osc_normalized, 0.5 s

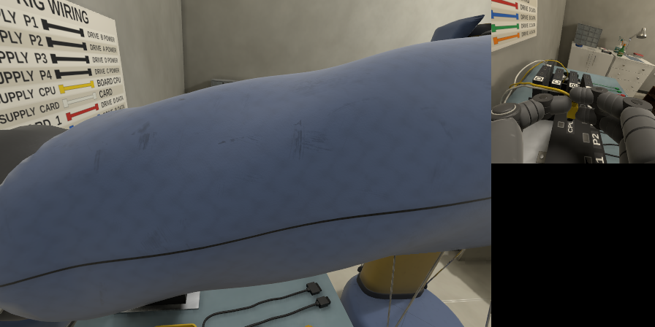R 272 -1033 1004, -96 1 -27, -4 99 16, 0, tips 0 -14 158, 15 5 158, -15 13 161. Base. Camera 622 -898 1231, -91 9 -41, 6 100 7

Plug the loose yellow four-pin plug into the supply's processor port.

[-0.041, -0.063, -0.133, 0.029, 0.284, 0.028, 1.00, 0.000, 0.000, 0.000, 0.000, 0.000, 0.000, 0.000, 0.000, 0.000, 0.000, 0.000, 0.000]
